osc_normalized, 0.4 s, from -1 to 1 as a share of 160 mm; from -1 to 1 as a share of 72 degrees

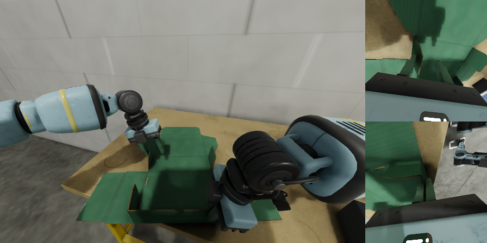R 392 -71 841, 4 26 -97, -100 0 -4, 2. L 596 108 852, -4 -29 -96, 0 -96 29, 50. Base. Camera 243 1 1197, 86 0 -52, 0 -100 0

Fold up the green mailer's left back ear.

[-0.070, 0.002, 0.000, -0.006, 0.021, 0.001, 1.00, -0.016, 0.120, -0.057, 0.148, 0.238, -0.041, 0.09, 0.000, 0.000, 0.000]
